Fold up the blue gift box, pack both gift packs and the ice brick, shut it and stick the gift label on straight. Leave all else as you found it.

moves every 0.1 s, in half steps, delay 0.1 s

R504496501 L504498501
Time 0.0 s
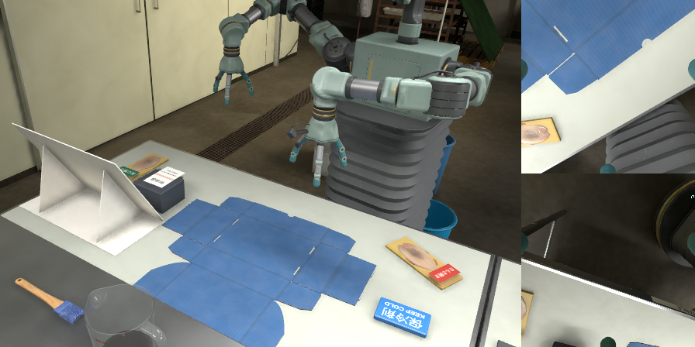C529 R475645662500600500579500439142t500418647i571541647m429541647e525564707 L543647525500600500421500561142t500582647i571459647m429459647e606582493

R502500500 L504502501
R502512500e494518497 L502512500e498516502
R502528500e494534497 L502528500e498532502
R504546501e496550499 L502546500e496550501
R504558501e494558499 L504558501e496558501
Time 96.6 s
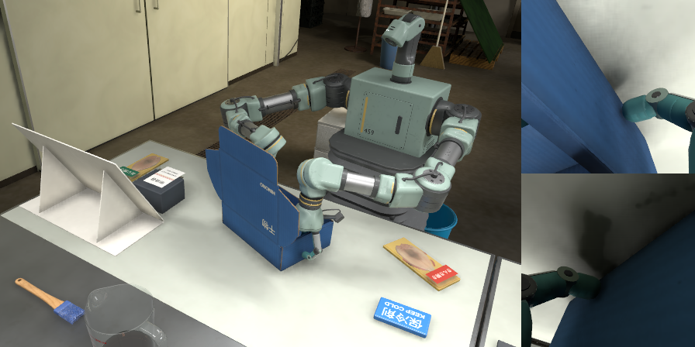C529 R493698538470591471572501430010t500484632i495505630m484505629e481647619 L531694490489599491564501423042t500521633i525479632m474480633e607642491

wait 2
Lt500501498i498507498m502507498
Lt500495495i490512494m510511494
Lt500490493i483516489m517515489
Lt500489493i482516488m518515488
Lt500489494i486515491m514514491
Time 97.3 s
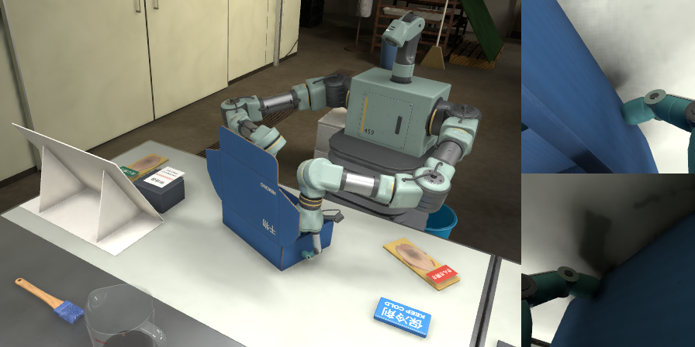C529 R493698538470591470572501430010t500485632i495505630m484505629e481647619 L531695490489599492564501423032t500520631i519482629m481483630e607642491

Lt500487493i492512495m508512494
Lt500488495i493511496m508510495
Lt500488494i493510495m508510495
Lt500488494i492510495m509510495
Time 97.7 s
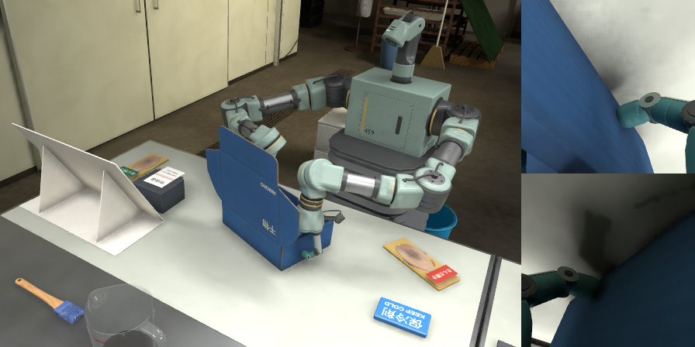C529 R493698538470591470572501430010t500485632i495505630m484505629e481647619 L532695489489599491565500424017t500515630i511488627m488488627e608642491

Lt500487494i492510495m508510495
hold
Lt500487493i493508495m506508495
hold
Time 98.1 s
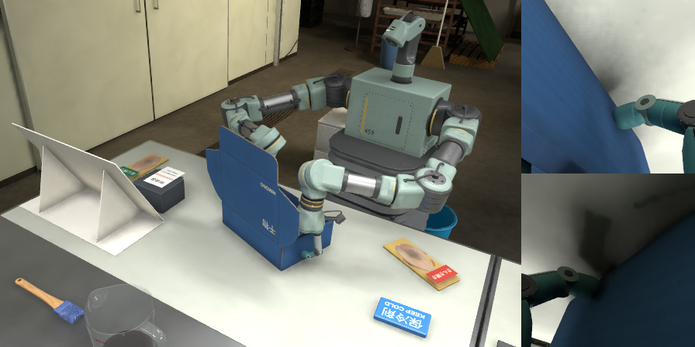C529 R493698538470591471572501430010t500485632i495505630m484505629e481647619 L532695489489599491565500424009t500512630i508491627m492491627e608642491

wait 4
R495520503501506496500t500510494i493492492m509497495
R492510499503512494500t500502499i499498499m502499499
R489500494503518492500t500499500i501500500m499500500
R487484490503520492500t500497500i502501500m498500500e499476478
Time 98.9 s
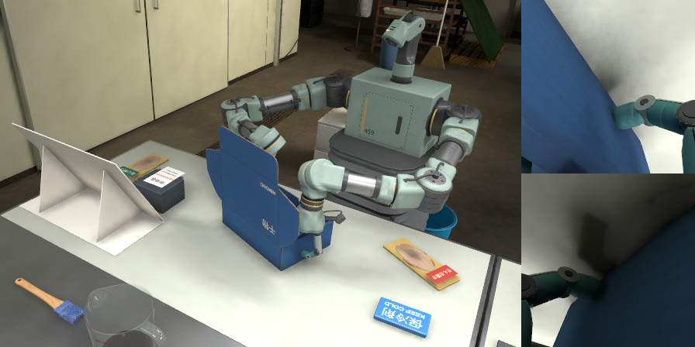C529 R492698538470592473569501427010t500485632i496506630m484506629e481647619 L532695489489599491565500424009t500512630i508491627m492491627e608642491

R497454491508514487500t500495500i503501499m497501500e496448473
R509422497513508484500t500493501i508502500m495503501e497432469
R516400502515504480500t500487502i522509501m486510508
R519394505518502478500t500485505i530511509m484511516
